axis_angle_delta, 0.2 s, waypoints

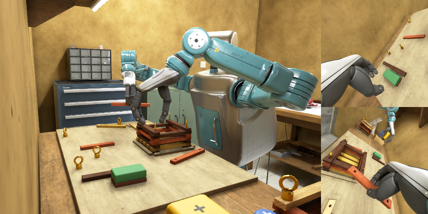R 540 -47 174, 0 0 -100, 31 95 0, 17, tips 15 31 124, 21 63 125, 4 63 125. L 588 380 197, 0 0 -100, -97 23 0, 36, tips 15 -21 124, 21 -72 125, 4 -72 126. Base. Camera 788 960 338, -35 -92 -18, -93 36 1

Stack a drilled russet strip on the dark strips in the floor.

right position: -7.9 7.3 0.0; rotation: 0.00 0.01 1.00 20.2; gripper: 0.3; thumb: 0.1 1.2 -0.4; index: 0.0 -0.8 -0.2; middle: 0.0 -0.4 -0.1
left position: 0.0 0.0 -0.1; rotation: 0.03 0.59 0.81 0.4; gripper: 3.6; thumb: 0.0 0.0 0.0; index: 0.0 0.1 0.0
base: 0.0 0.0 0.0
